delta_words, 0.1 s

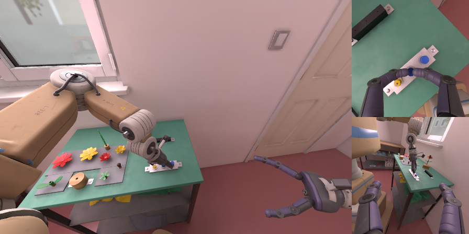R 260 362 162, -94 21 27, 23 -19 95, 126, tips 0 -74 146, 0 74 147. L -57 499 312, 19 93 32, 86 0 -51, 6, tips 0 12 130, 0 -11 131. Base. Camera 530, 0 60 80, 100 0 0

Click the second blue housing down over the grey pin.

R right 0 tipaway 0 L right 0 close 6t500496500i500505500 B500500500
